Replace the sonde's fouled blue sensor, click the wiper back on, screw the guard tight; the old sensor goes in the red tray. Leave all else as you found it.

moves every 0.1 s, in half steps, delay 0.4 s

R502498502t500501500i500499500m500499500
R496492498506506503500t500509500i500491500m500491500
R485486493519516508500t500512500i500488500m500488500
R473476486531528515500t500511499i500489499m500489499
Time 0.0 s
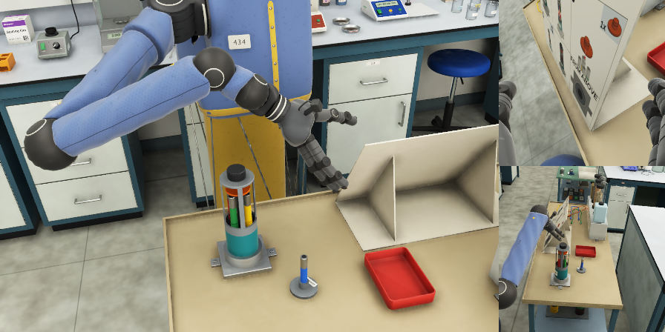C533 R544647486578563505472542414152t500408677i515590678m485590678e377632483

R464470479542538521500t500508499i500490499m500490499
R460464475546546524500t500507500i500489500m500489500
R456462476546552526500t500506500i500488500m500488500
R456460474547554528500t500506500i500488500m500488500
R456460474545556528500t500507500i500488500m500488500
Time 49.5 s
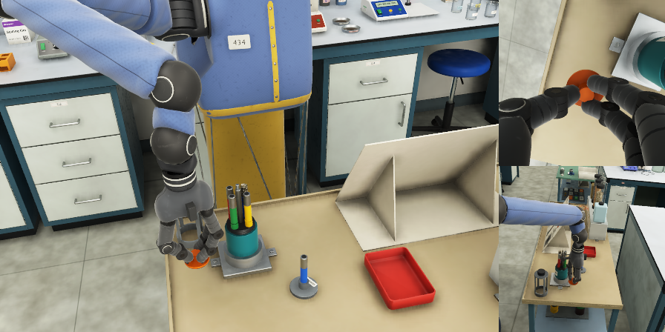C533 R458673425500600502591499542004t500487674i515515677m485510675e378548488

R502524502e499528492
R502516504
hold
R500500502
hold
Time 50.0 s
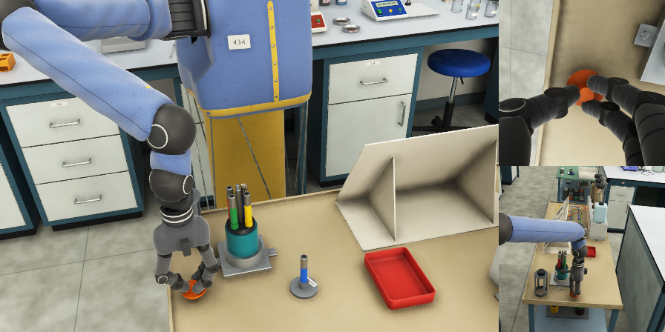C533 R456688423500600500593500536004t500487674i515515677m485510675e376560484

hold
R502498502
R502500502
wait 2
Rt500518491i500484493m500487494
R500498502t500506497i500494498m500495498
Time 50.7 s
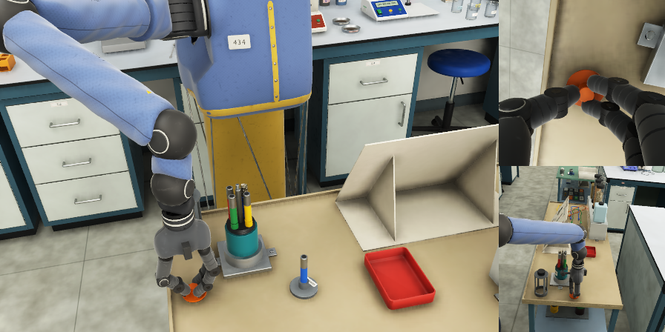C533 R456689423500600500593500536004t500487674i515515677m485510675e376561484

Rt500499500i500501500m500501500
Rt500498500i500502500m500502500
Rt500497500i500503500m500503500
Rt500497500i500504500m500504500
Rt500497500m500504500
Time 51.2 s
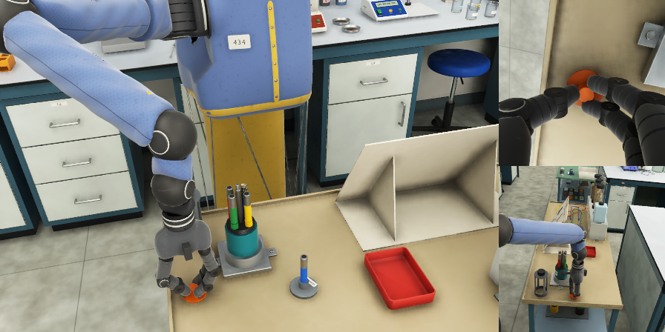C533 R456689423500600500593500536005t500486675i515516677m485511676e376561484

Rt500497500i500503500m500504500
R502494502i500503500
R502474502t500498500
R502452504500502500500t500499501i500501501m500502501
R507434511500506500500t500498501m500503502
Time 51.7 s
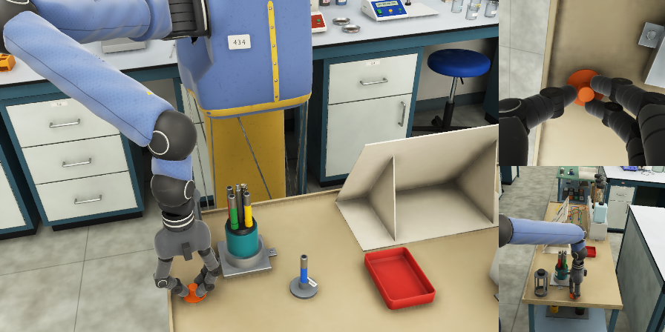C533 R456689423500600500593500536014t500482675i515520676m485516676e376561484

R516426521500512500500t500497501m500504502e501468510
R524408528500518500500t500497501m500504502e503456514
R533394535500524500500i500500501m500503501e505452516
R536384541500526502500e507452515
R536384541502528502500e513446517
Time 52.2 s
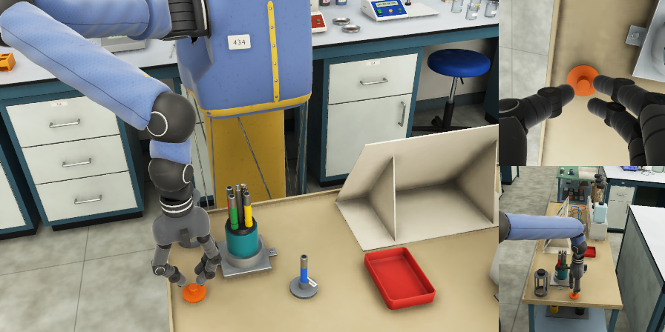C533 R458677425500600500595500531019t500479675i515522677m485519677e375555486

R540392545502528500500m500501500e526420524
R544402548502528500500e537400533
R551418558502528500500e536420527
R556436566502528500500e527456514
R560460567502526500500e531464509
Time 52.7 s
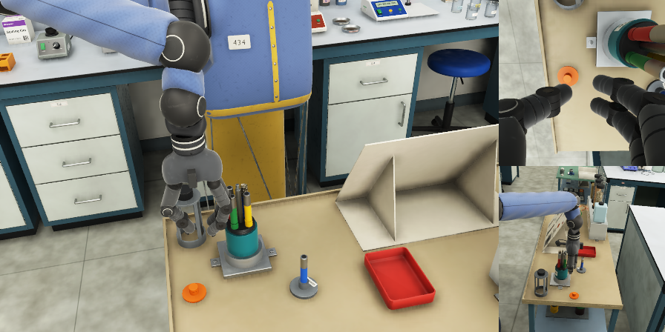C533 R467649435500600499600500508023t500477676i515522678m485522678e377539492

R560478565502522500500e537460511
R551488558502518500500e531474505
R536496543502512500500
R518500523502506500500
R507498507
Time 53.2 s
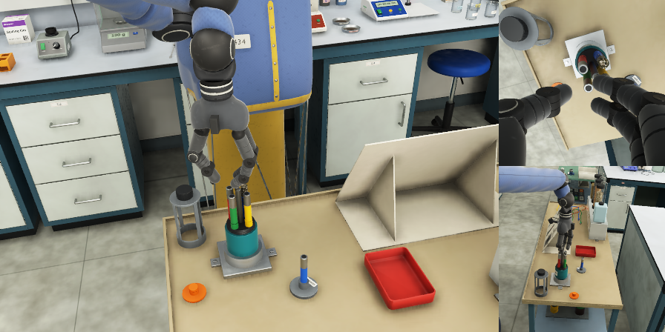C533 R481634451500600499599500483023t500477676i515522678m485522678e386522498

hold
hold
R502498504
hold
hold
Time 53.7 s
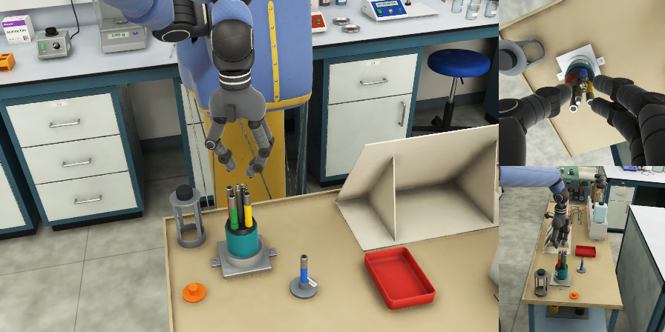C533 R486634456500600500597500478023t500477676i515522678m485522678e389520498

R502498504
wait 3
R500520502498498500500
R500542500498496500500
R500546500
R502536502e499520486
R502530504e499516490
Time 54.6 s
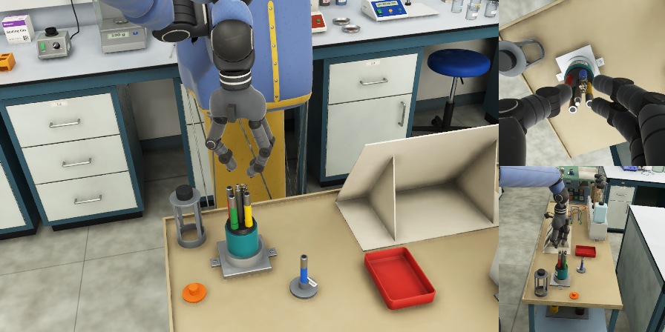C533 R486637457500600500598500479023t500477676i515522678m485522678e389521497

R502528506e499518490
R500518504
hold
hold
R502496502
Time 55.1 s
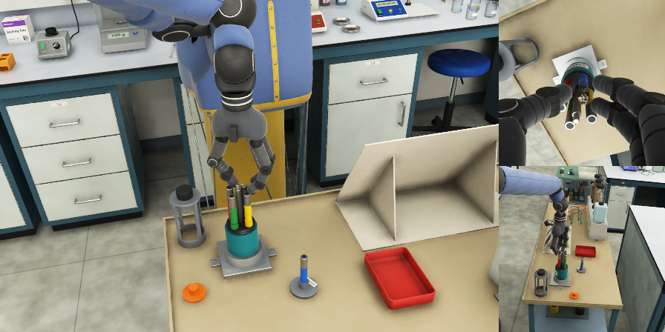C533 R486647457500600500598500480023t500477676i515522678m485522678e390526494

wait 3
R500496502
hold
R502496502
hold
hold
Rt500516499m500486498
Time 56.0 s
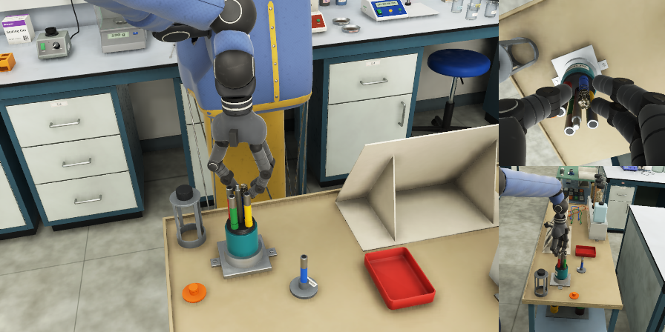C533 R486647456500600500598500480023t500477676i515522678m485522678e389527494

hold
Rt500513498m500486497
Rt500508498m500484496
Rt500512495m500484495
Rt500516493m500484495
Rt500520490
Rt500523488
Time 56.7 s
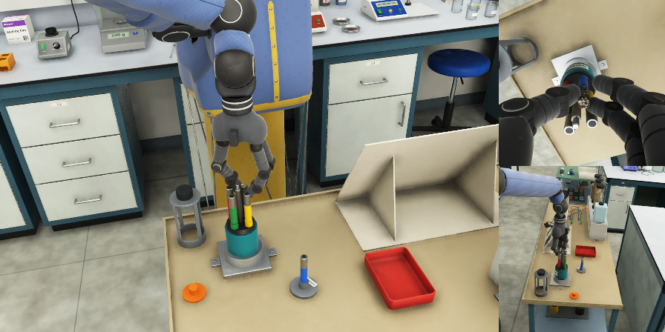C533 R486647456500600499598500480009t500487677i515522678m485516678e390527494

Rt500525486
hold
hold
hold
R504490502
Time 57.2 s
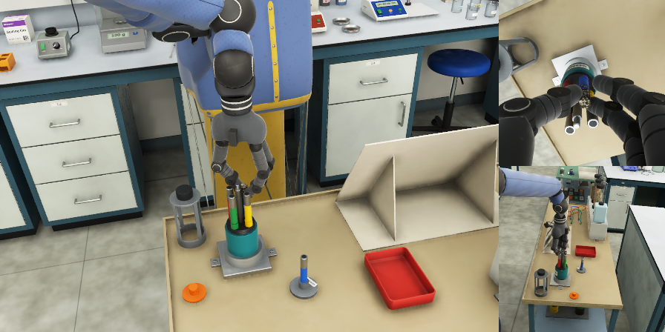C533 R486647456500600499598500480007t500490676i515522678m485517679e389527494

R504482502
R504472502
R500466504
R500454504
R500444504e499476516
R502438504e500470518
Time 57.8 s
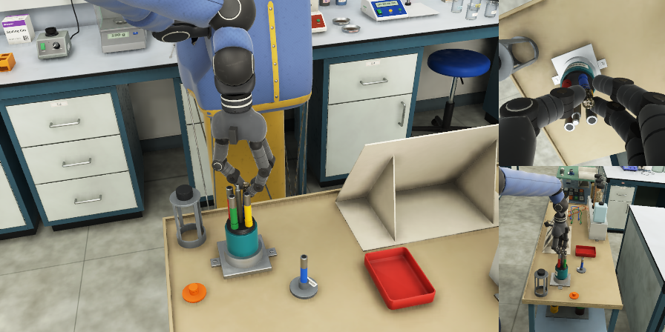C533 R486645456500600499598500480005t500494674i515522678m485520680e389526495

R502440504e499474516
R504444502498500500500e495478516
R504452502492498497500e488484519
R508464501477496492500e466490523
R510476505463494487500e446500525
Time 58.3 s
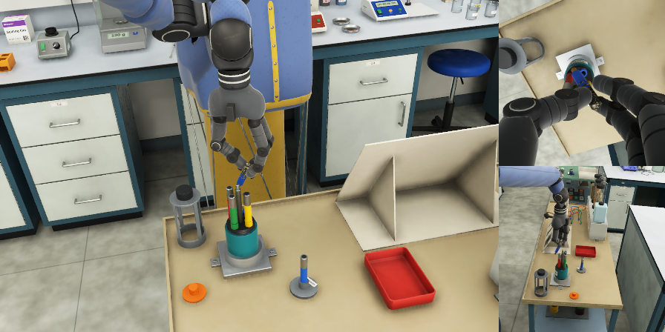C533 R486629456500600499598500480000t500500671i515522678m485524682e388519499

R515482507452492484500e438506525
R518484504446492480500e440510525
R526486502446490480500e453512516
R534486499450488484500e472512506
R548488494457484490500e499510492
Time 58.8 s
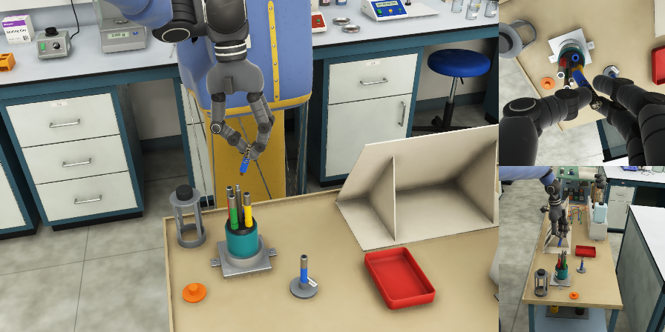C533 R489622456511595470598485487001t500500671i515522678m485525682e379516506

R563492491463480495500e520510480
R581494485470476501500e542506472
R595496480476472506500e557506467
R608496473483468511500e569508462
R618496470487466515500e579510461
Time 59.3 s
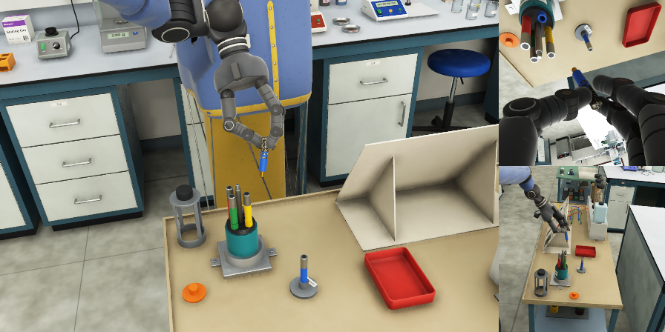C533 R499619453525577441596474506001t500500670i515522678m485525682e377516506

R622500470489466517500e583510463
R616502470492466519500e582512467
R604512473498466520500e578514469
R590520478502468522500e576514473
R575534482510470527500e578516475
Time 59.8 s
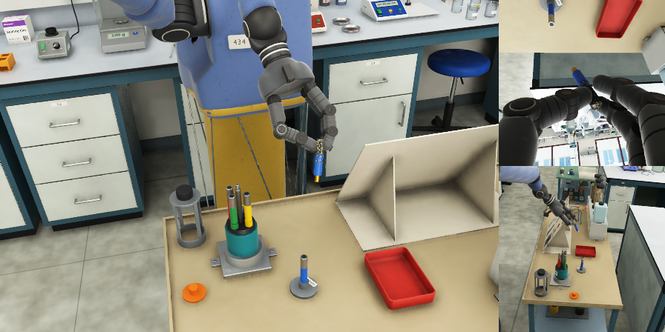C533 R528619445534571439592488536001t500500670i515522678m485525682e399516498

R559544485517470531500e583518479
R543556488523472534500e587520479
R531566491529474536500e597526480
R523572492535476537500e607532481
R519576492537476537500e621540482
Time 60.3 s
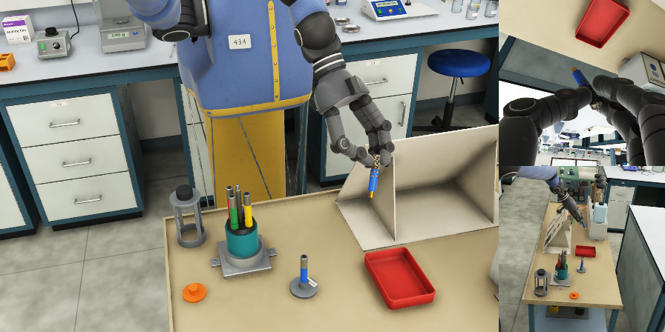C533 R551628438530585456577506564001t500500670i515522678m485525682e422518492

R517574493539474537500e633548487
R518576495541474535500e643566488
R516570495539476529500e644574494
R516564497534478525500
R512550499528484520500
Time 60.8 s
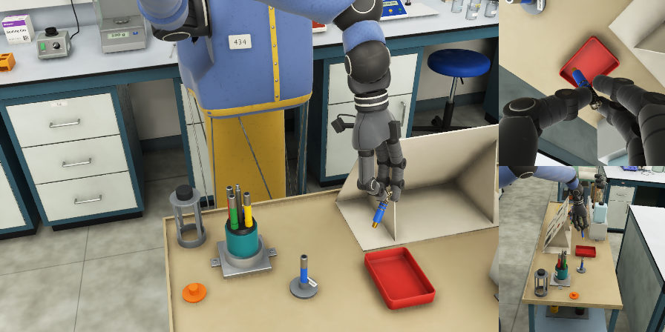C533 R555647436508599488559505580001t500500670i515522678m485525682e452526488

R510534499519488514500
R504518500511492509500
hold
hold
hold
